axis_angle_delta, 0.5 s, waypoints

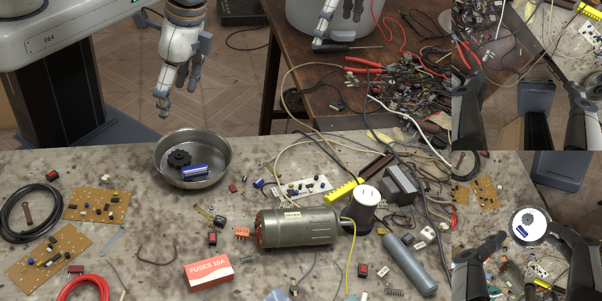R 546 -187 172, -13 -5 -99, -29 96 -1, 66, tips 0 -42 145, 12 41 146, -12 41 146. L 664 152 206, 0 0 -100, 0 -100 0, 126, tips 0 75 145, 12 -74 147, -12 -74 147. Camera 970 -624 617, -43 59 -69, 79 61 4

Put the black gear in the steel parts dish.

done
